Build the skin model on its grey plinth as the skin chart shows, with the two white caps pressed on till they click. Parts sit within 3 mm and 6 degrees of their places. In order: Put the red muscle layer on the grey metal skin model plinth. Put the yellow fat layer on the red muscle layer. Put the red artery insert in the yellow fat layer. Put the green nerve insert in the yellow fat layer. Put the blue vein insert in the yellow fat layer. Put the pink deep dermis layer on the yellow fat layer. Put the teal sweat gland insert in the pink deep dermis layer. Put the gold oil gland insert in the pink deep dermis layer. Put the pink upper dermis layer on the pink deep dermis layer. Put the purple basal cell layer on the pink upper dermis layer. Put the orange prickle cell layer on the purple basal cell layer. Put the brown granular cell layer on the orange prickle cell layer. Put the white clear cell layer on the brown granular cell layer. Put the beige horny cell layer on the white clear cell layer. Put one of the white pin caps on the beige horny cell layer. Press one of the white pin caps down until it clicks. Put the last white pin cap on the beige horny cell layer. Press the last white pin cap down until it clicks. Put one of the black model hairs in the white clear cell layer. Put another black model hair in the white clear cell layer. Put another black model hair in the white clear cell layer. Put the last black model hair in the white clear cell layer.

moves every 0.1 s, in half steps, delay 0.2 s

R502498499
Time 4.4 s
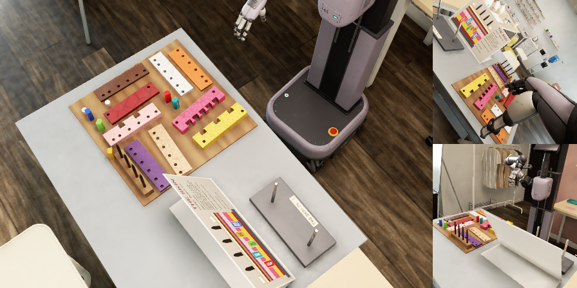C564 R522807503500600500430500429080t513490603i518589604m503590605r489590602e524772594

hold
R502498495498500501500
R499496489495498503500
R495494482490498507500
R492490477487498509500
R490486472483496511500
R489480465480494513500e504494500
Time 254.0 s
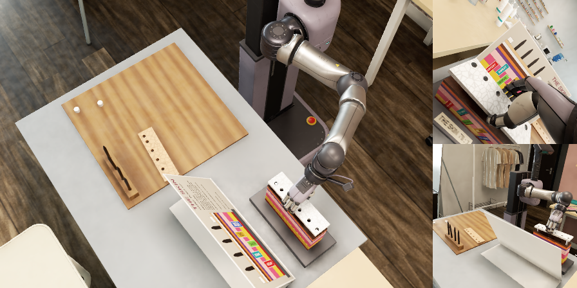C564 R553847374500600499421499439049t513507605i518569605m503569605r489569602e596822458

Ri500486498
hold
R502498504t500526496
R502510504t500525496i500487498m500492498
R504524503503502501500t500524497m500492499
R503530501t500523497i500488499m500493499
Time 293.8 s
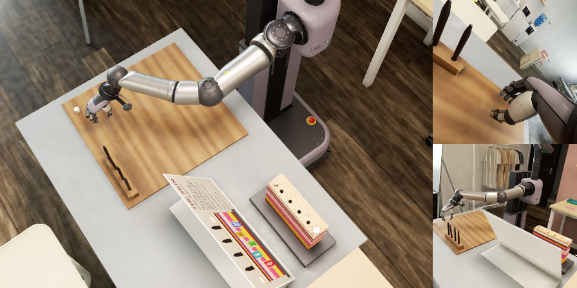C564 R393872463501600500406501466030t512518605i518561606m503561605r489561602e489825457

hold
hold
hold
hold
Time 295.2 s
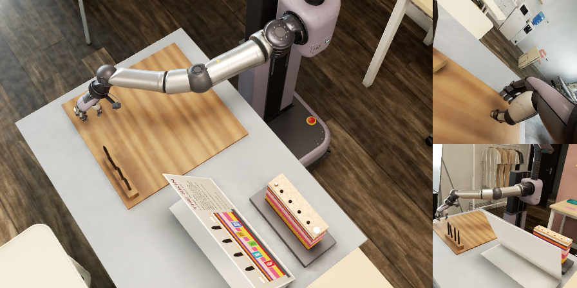C564 R386873465500600500406500467030t512518605i518561606m503561605r489561602e481822467

R499500503 B464491501
B455489501
B454489500
B462491500
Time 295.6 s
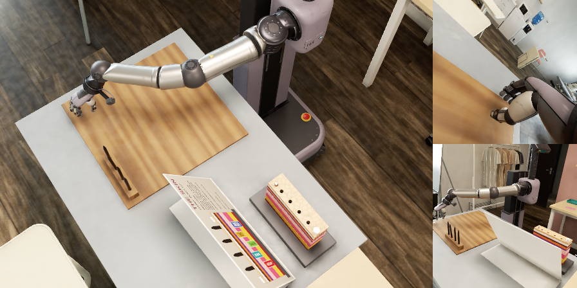C564 R379873471500600500406500467030t512518605i518561606m503561605r489561602e475822473

B477494500
hold
hold
hold
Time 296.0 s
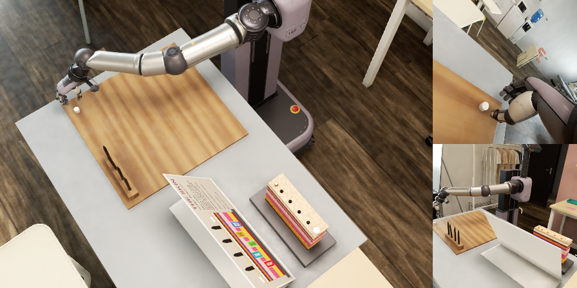C564 R367873481500600499406500467030t512518605i518561606m503561605r489561602e463822483

hold
hold
hold
hold
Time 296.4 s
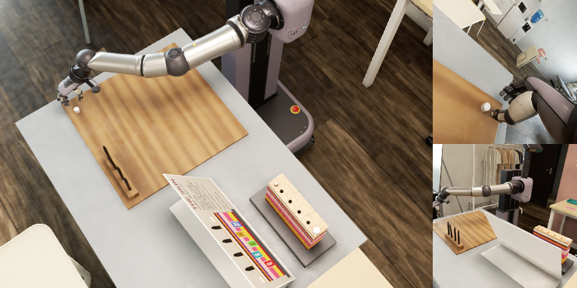C564 R368873480500600500406500467030t512518605i518561606m503561605r489561602e463822483

hold
hold
hold
R501510497
R500522496
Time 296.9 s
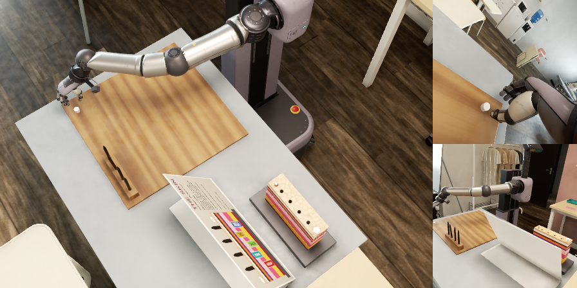C564 R368873480500600500406500467030t512518605i518561606m503561605r489561602e463822483

R500528496500498500500
R501522497
R504512498
R504504500
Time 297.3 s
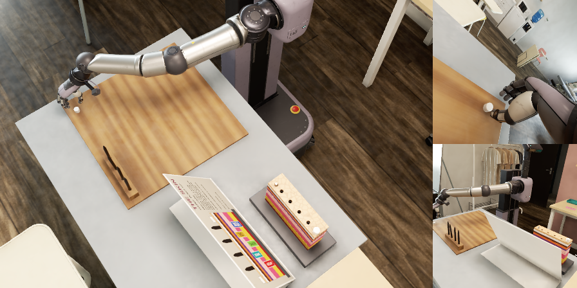C564 R367877479500600500406500467030t512518605i518561606m503561605r489561602e462822485

hold
hold
hold
R501518502
R499538503501502502500
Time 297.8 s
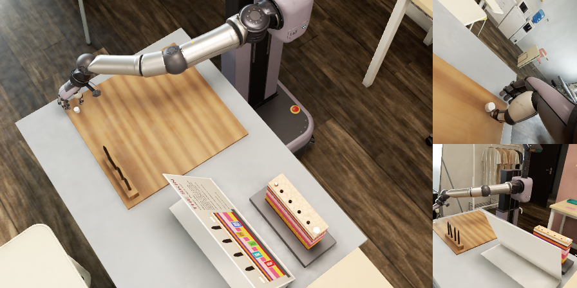C564 R367878479500600500406500466030t512518605i518561606m503561605r489561602e462823485

R499550503
R501544502
R503528501
hold
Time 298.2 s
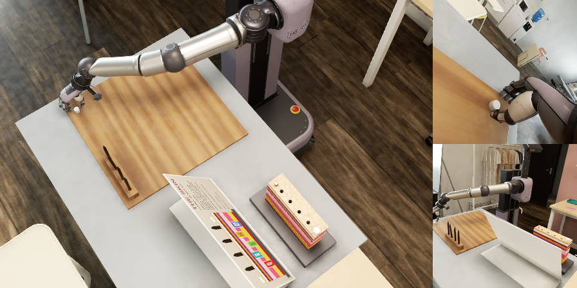C564 R367885480500600500406500467030t512518605i518561606m503561605r489561602e461823487

hold
Rt501506500i500494500m500496500r500495500
Rt501507500i500493500m500495500
Ri500493500m500495500r500495500
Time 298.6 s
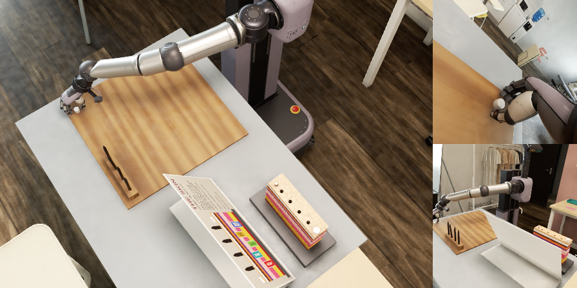C564 R367888480500600500406500467030t512518605i518561606m503561605r489561602e460824489

Rt500505500i500493500m500495500r500494500
Rt500505500i500493500m500495500r500494500
Ri500496500m500495500r500494500
Rt500501499i500498499m500495500r500495500
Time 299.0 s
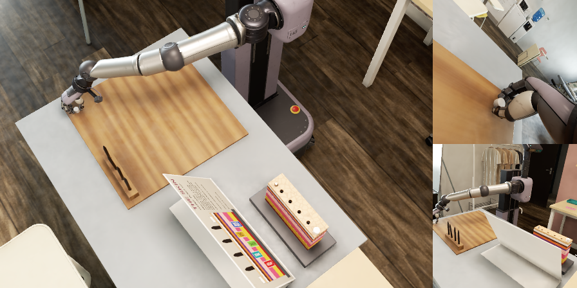C564 R366888480500600500406500467016t513525605i518553606m503554605r489554602e460824489

Rt500505498i499494498m500499499r500493500
Rt501510497i499492498
Rt501512497
Rm500499500
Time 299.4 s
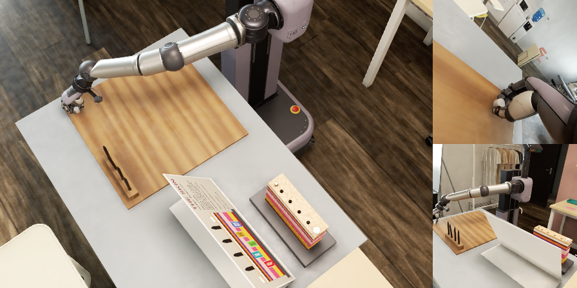C564 R366888480500600500406500467013t512525605i518551606m503551605r489546603e460824489

Rt501510498i500492498
Ri500491497m500498499
hold
hold
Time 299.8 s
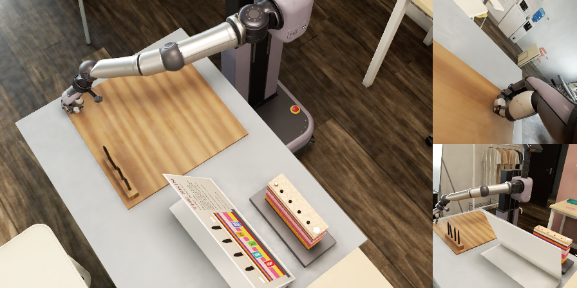C564 R367888480500600500406500467012t512527605i518551607m503552605r489544602e460824489

R510468497t503511497
R523442492t503509497i499494498
R556436473500498500500t503508498
R589448455500494500500t502508498
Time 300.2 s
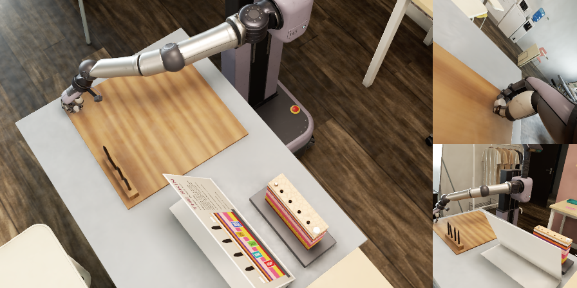C564 R367887480500600500406500467012t511526605i518550606m503552605r489544602e460824488

R612460441t502509498i499493498
R620464440500494500500t502510497
R621466439500494500500t502511497i499492498
R623468438499494498500
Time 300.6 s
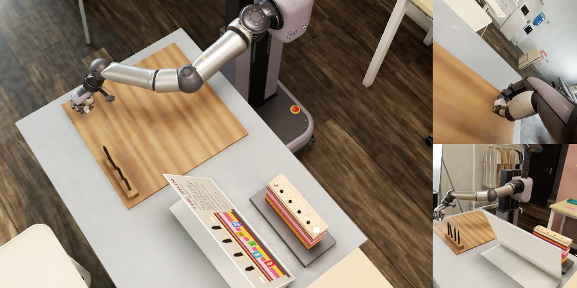C564 R382877472499600500406500465012t513526605i518550606m503552605r489544602e473827470

R623470438499494498500
R623472438499494498500
R624472439499494498500
R622470440501494497500
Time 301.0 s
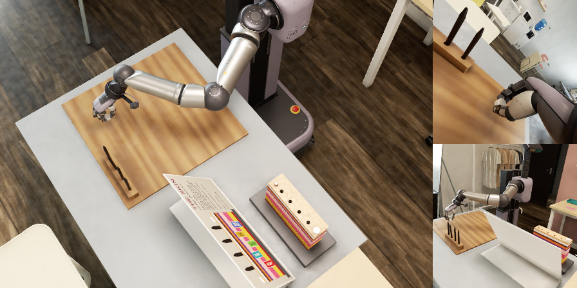C564 R403871461499600500408499461012t513527605i517551607m503552605r489544602e493831456

R622470440501494497500
R621470439502494499500e618500488
R621472439500494500500e616504498
R622472440499494498500e618500506
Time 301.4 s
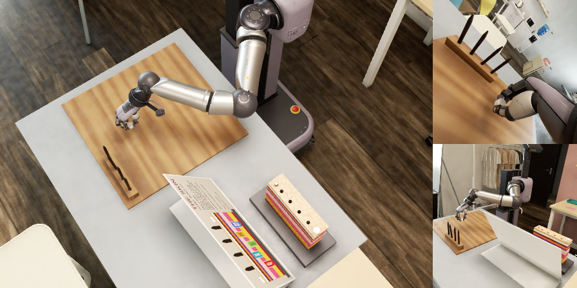C564 R424866450499600500409499458012t513527605i517551607m503552605r489544602e514831450

R621470441499494498500e611498514
R621470441499494498500e609498522
R620470440502494499500e608498529
R620472440502494499500t501509498i500492497e602494535
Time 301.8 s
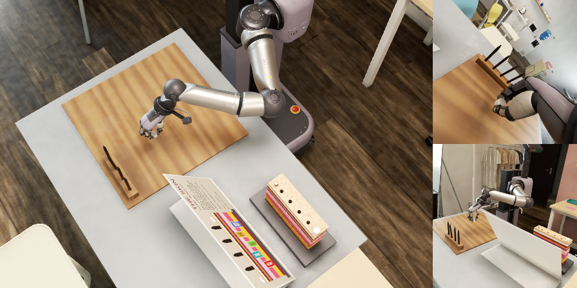C564 R445861439499600500411499455012t513527605i517551607m503552605r489544602e535831450

R620470440500494500500e593494539
R619470442499494498500t501510497e586496543
R621470441499494498500e579498547
R621470441500494500500t502511497e567500546
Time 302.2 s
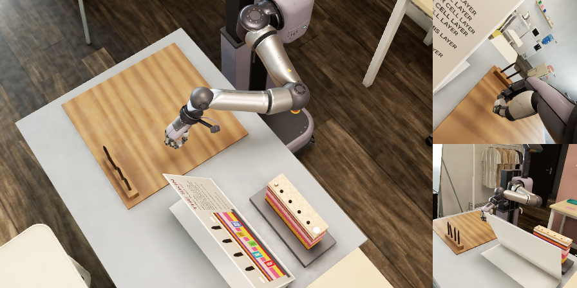C564 R466856428499600500413499451012t512526605i518550606m503552605r489544602e554830456

R621472441500494500500e560498545
R619472442500494500500e551494541
R619470442499494498500e545494539
R618470440499494498500e535490532
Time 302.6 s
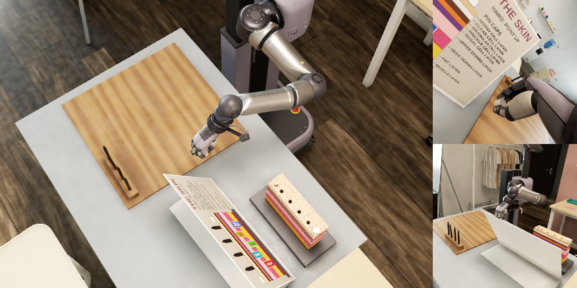C564 R487851417499600500414499448011t512527605i518550606m503552605r489544602e567830464

R621470441500494500500e527488526
R621470441500494500500e523486522
R621470441500494500500e518486518
R619470442499494498500e509488509
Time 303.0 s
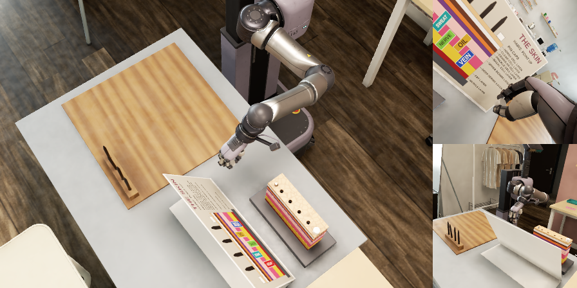C564 R508846406500600500416500445011t512527605i518550606m503552605r489544602e574829470

R617470443499494498500
R610474447500494500500
R585494460500494500500t503510497i499492497
R557510475
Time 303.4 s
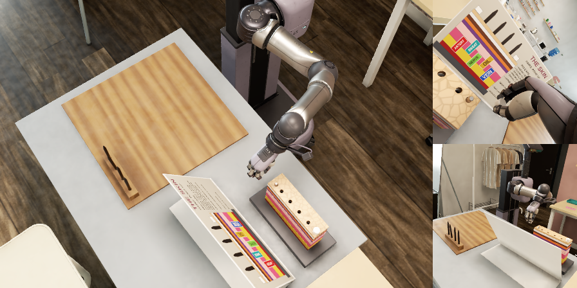C564 R529841395500600500418500443011t512527605i518550606m503552605r489544602e577827473

R528516490
Rt503509498
Rt502507498i499493498m500498500
hold
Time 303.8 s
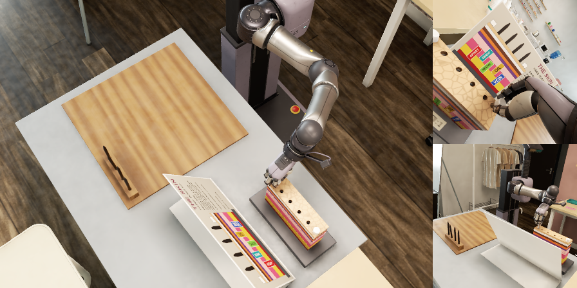C564 R539843390500600500419500441012t513527605i518550606m503552605r489544602e577825473

Rm500499500
hold
hold
hold
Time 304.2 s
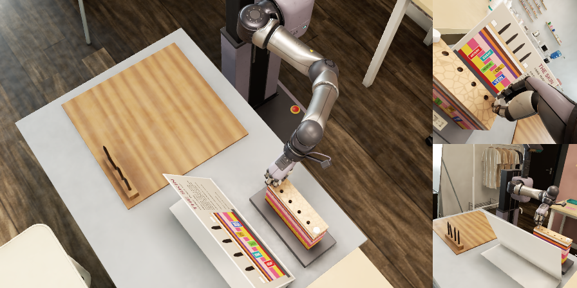C564 R539843390500600500419500441012t513526605i517550606m503552605r489544602e577825473

hold
R497496504
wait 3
R498506501
R496512500e496514497
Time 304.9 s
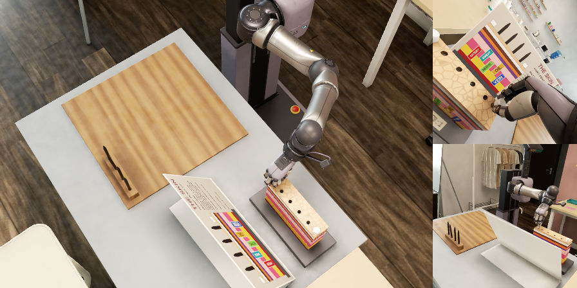C564 R539843390500600500419500441012t513526605i517550606m503552605r489544602e577825473

R496516502
R498512501
R501512502
R502510504
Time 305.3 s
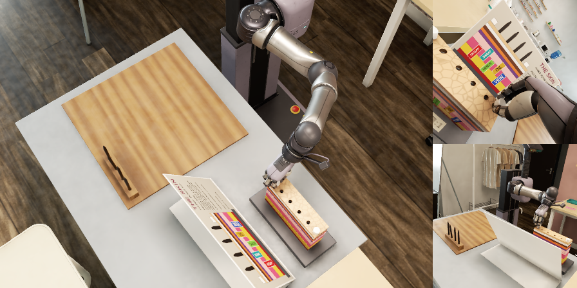C564 R538845390500600500419500441012t513526605i517550606m503552605r489544602e576827472

Rt500508498
hold
hold
Rt501506499i500495499
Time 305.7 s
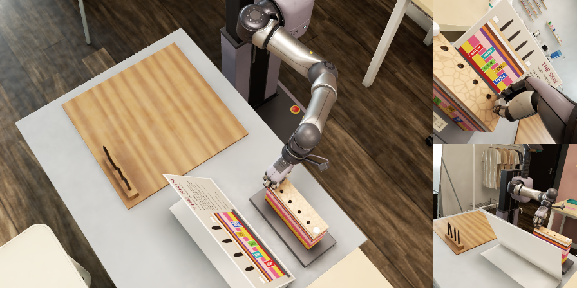C564 R538847390500600500419500441012t512527605i517550606m503552605r489544602e577828473

Rt501502500i500498500m500499500
Rt500499500i500501500m500501500r500501500
Rt500498500i500502500m500502500r500503500
Rt500497500i500503500m500504500r500504500
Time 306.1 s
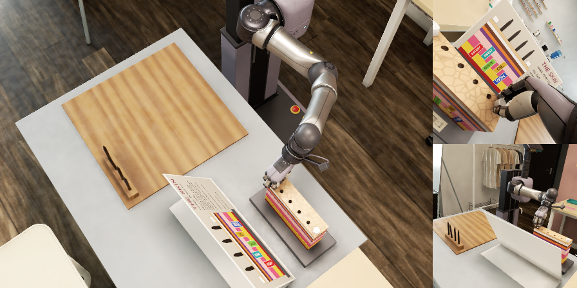C564 R538847390500600500419500441013t512526605i518551607m503552605r489544602e577828473

Rt500496500i500504500m500505500r500505500
Rt501493500i500510499m500508500r500511500
Ri500508499m500505500
Ri500505499r501508500
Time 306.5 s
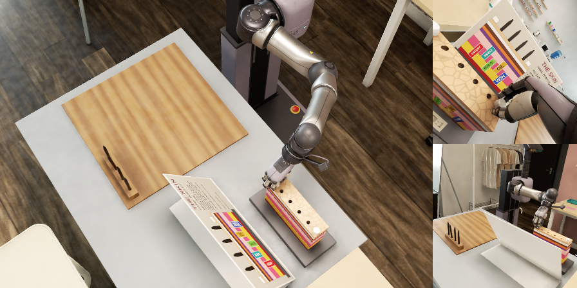C564 R538847390500600500419500441021t512522605i518555606m503557606r489549602e577828473

Rr500507500
hold
Rm501500500r500503500
hold
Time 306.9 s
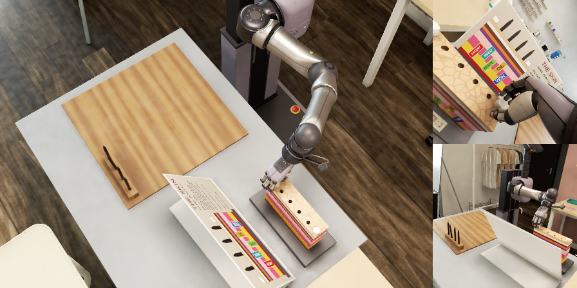C564 R538847390500600500419500441031t513518605i518561605m503561606r489560602e577828473

hold
R499480503
R503464505
R510464519
R518480531
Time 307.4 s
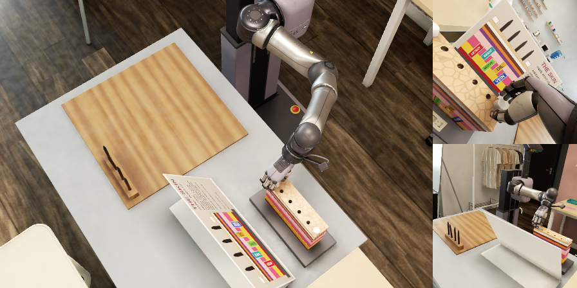C564 R538845390500600500419500441031t513517605i518561605m504561606r490562602e577827473

R518498531
R513510520
R506516508e504516507
R502516504
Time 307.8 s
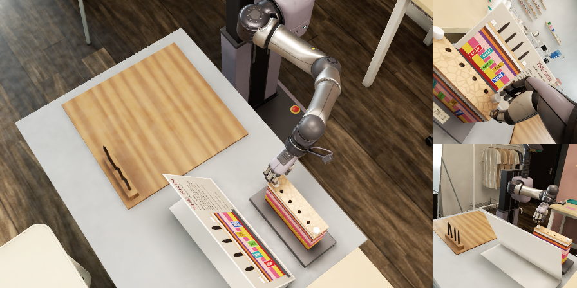C564 R541842394500600500419500441031t513517605i518561605m504561606r490562602e579826476

R501516502
R501520502
hold
R501518502i499499501
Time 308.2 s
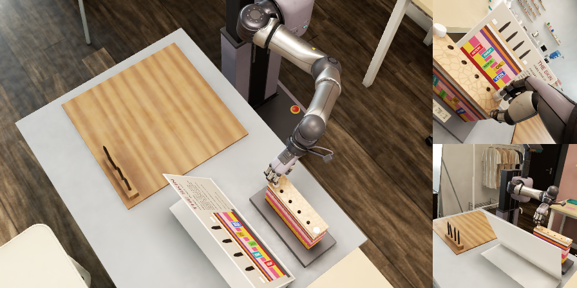C564 R541844394499600499419499441031t513517605i518562605m504561606r490562602e580827477

hold
hold
R495506496t500504499i500499500m500499500r500498500
R492498489t500502500i500497500m500498500
R484498479
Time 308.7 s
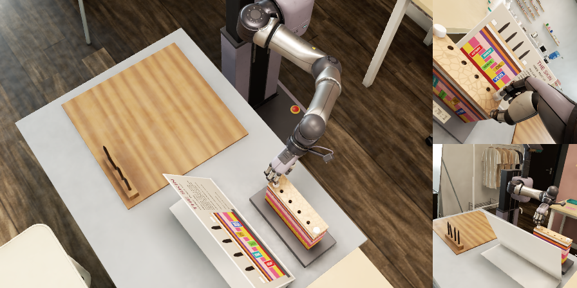C564 R541844394499600498420498441031t513517605i518561605m504561606r490562602e580828477

R482502474
R485514481
R492520493i500501500
R498516501
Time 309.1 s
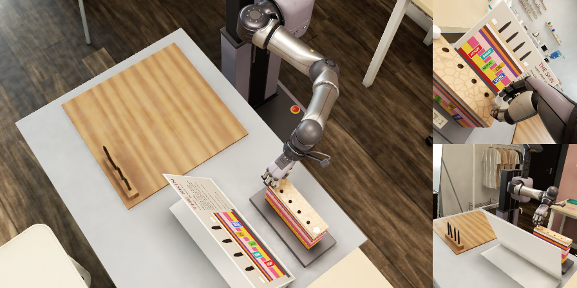C564 R538844391500600500419500441027t513519605i518558605m504559606r490560602e578826474

R500508504
Re497510499
Rt500506500i500495500m500495500r500495500
Rt500507500
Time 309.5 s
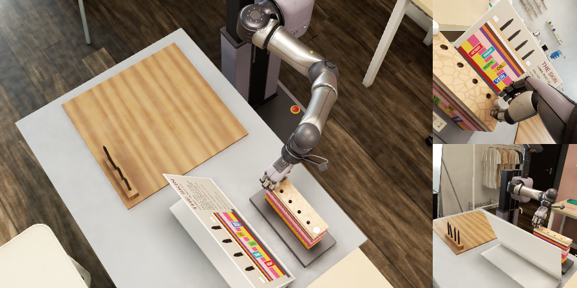C564 R538847390500600500419500441027t513519605i518559605m504559606r490560602e577827473

Ri500494500m500494500r500494500
Rt500503499i500498499m500499499r500495500
Rt500507498i500497499m500498499r500494500
Rt500508497i500497499
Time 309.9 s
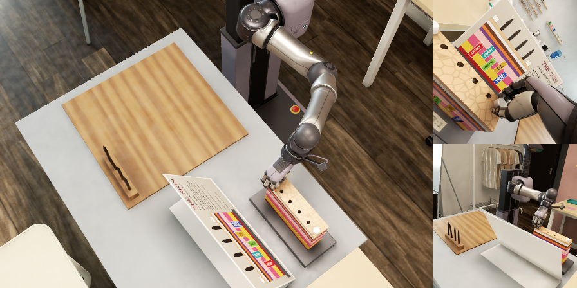C564 R538847390500600500419500441016t513525605i518554605m504554606r490554602e577828473

Rt500505499i500498500
R501494502t500503499
Rt500504499
R499492503t500505499i500498499
